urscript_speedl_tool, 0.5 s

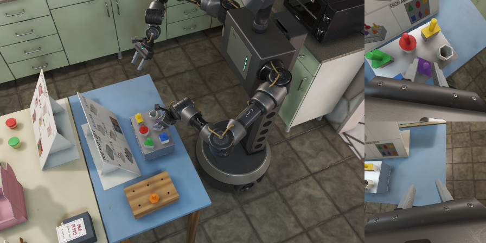R -227 1316 1308, -47 81 -35, -59 0 80, 52. L -96 1380 964, -53 82 22, 39 0 92, 35. Camera 1501, 2 82 58, 100 -2 0

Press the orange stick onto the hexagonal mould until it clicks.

speedl(in_tool([0.000, 0.000, 0.000, 0.00, 0.00, 0.00]), a=5) # right
rq_move(135) # right
speedl(in_tool([-0.026, -0.053, -0.130, 0.07, 0.00, -0.10]), a=5) # left
rq_move(173) # left
